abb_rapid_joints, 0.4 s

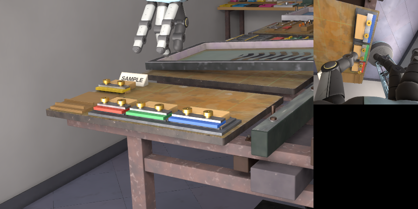R joints -39 27 -52 114 25 52 104, 624 -37 204, -1 -2 -100, -64 -77 2, 45, tips 0 -35 176, 30 124 157, 0 33 178, -30 125 157. Torso joints 589. Base. Camera 295 -1281 431, 21 94 -28, 97 -24 -6
MoveAbsJ [-39.0,26.6,-52.2,114.0,24.8,52.2,103.7], vmax, fine, tool0;
g_MoveTo 44.9;
Set_thumb [0.0,-35.3,176.0];
Set_index [30.3,124.4,156.9];
Set_middle [0.0,32.8,178.1];
Set_ring [-30.3,124.9,156.9];
Set_torso [589.0];
Set_base [0.0,0.0,0.0];

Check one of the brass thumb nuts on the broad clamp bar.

Stop;
